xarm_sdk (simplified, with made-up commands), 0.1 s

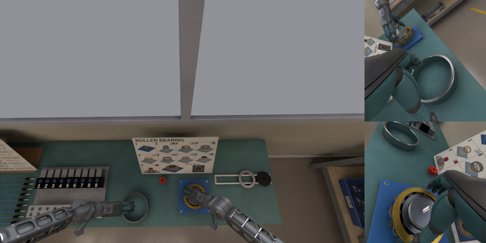R 152 -68 62, 0 1 -100, 42 91 1, 96, tips 15 -19 119, 21 111 121, 4 112 122, -13 113 119. L 98 321 84, 0 0 -100, -2 100 0, 96, tips 15 22 118, 21 -114 120, 4 -114 121, -13 -113 118. Base. Head 0 69. Camera 216 0 1030, 36 0 -93, 0 -100 0
right.set_servo_cartesian([152.2, -67.9, 62.1, 179.6, -0.1, 155.3])
right.set_gripper_position(850)
right.move_thumb(15.1, -19.3, 119.2)
right.move_index(21.3, 111.3, 121.3)
right.move_middle(4.3, 111.6, 122.5)
right.move_ring(-12.7, 112.5, 118.6)
left.set_servo_cartesian([98.0, 320.6, 83.8, 179.8, 0.0, -178.9])
left.set_gripper_position(850)
left.move_thumb(14.7, 21.6, 117.9)
left.move_index(20.7, -113.8, 119.7)
left.move_middle(3.6, -113.9, 121.0)
left.move_ring(-12.7, -112.7, 117.9)
base.move(0.0, 0.0, 0.0)
head.move(0.1, 68.8)

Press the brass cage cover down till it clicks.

right.set_servo_cartesian([152.2, -67.7, 62.2, 179.6, -0.1, 155.2])
right.move_thumb(15.2, -14.8, 121.4)
right.move_index(21.3, 106.3, 124.0)
right.move_middle(4.3, 107.7, 124.1)
right.move_ring(-12.7, 107.6, 120.7)
left.set_servo_cartesian([98.0, 320.9, 72.7, 179.8, 0.0, -179.0])
left.move_thumb(14.9, 17.6, 119.7)
left.move_index(20.7, -101.4, 125.1)
left.move_middle(3.6, -102.1, 125.4)
left.move_ring(-12.7, -102.0, 121.8)
